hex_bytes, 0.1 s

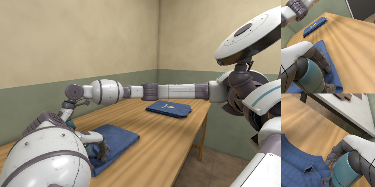R -362 401 597, 8 99 12, -55 15 -82, 34, tips 21 31 153, 30 85 155, 6 85 154. L -177 405 476, 8 99 11, -56 14 -81, 34, tips 21 -30 153, 30 -85 154, 5 -85 154. Base. Camera 454, 0 24 97, 100 0 0

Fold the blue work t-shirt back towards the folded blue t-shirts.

7FB8457E77BE7F1801B6A8008008008008008008008008008078417F57B380A7FFB69800800800800800800800800800800800800
